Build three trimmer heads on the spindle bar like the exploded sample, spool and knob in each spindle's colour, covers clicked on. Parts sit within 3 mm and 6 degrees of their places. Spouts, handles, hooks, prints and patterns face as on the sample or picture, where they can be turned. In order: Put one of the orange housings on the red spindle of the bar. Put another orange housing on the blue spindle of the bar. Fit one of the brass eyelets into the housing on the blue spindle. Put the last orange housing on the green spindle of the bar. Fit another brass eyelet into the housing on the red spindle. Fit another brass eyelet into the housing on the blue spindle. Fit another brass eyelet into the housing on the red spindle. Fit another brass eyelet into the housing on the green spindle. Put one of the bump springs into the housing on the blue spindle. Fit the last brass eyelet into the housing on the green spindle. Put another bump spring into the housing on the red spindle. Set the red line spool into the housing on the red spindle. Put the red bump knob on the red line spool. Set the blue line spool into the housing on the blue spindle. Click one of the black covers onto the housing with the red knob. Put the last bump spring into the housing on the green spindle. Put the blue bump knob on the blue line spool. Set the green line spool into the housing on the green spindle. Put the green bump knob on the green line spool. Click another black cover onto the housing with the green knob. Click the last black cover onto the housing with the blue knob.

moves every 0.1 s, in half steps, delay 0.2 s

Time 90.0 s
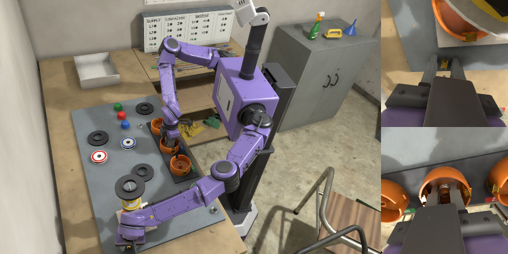C543 R504762493500600500459500591024e496675570 L474765369488598512598510515031e554697403

L500500500500500500469
hold
hold
hold
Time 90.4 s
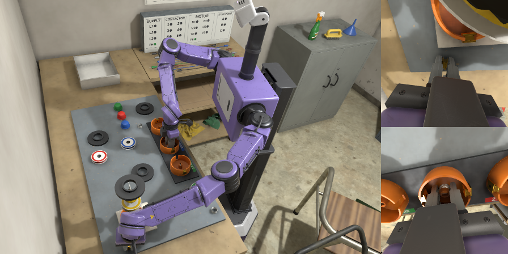C543 R504762493500600500459500591024e496676571 L474765369488598512598510515011e554697403

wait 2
R500500500500500500510 L506482503
R500496500500500500508 L516466507500502500500
R500482500 L548448524500506500500
R500466500 L580442545502512499500e616472450
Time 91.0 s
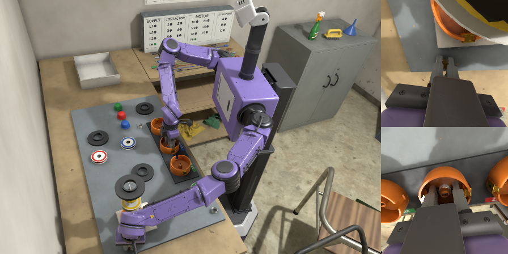C543 R504762493500600500459500591032e496676571 L475763369488599512598510515011e556696401

R499446503 L609438570502520499500e646480449
R493436508 L619440587503526496500e644494464
R466442530 L615448605503536496500
R435460556500500500509 L601456618502542495500
